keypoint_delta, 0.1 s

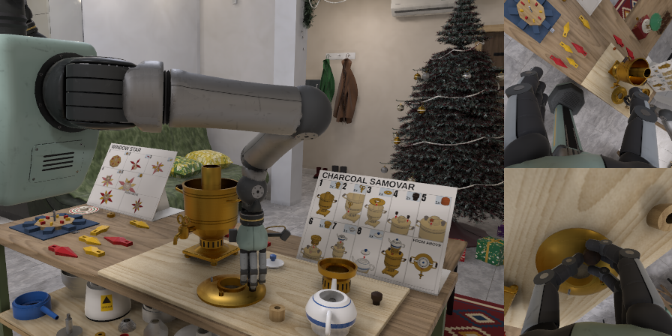R 7 481 1033, 1 100 -2, 10 -2 -100, 21, tips 0 -14 144, 23 6 143, 0 25 148, -23 5 143. L -560 6 1259, 29 90 32, 95 -30 -1, 126, tips 0 76 145, 23 -74 147, 0 -74 147, -23 -74 147. Base. Camera 536, 0 19 98, 100 -1 0

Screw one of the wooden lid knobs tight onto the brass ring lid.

R502501499514499485488500517t500519490i500496498m500477493r500496498 L500500500 B500500500
